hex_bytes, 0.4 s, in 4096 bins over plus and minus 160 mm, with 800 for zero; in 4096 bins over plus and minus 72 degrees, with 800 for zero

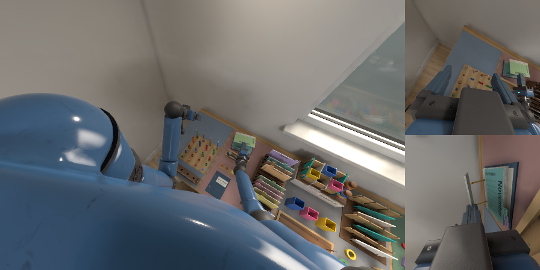R 292 847 434, 32 24 92, -8 97 -23, 2. L -65 612 494, 24 82 51, 95 -9 -31, 94. Base. Camera 1695, 0 86 52, 100 0 0

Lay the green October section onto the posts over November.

8029078547E080C807FFF800800800800800800000800800800
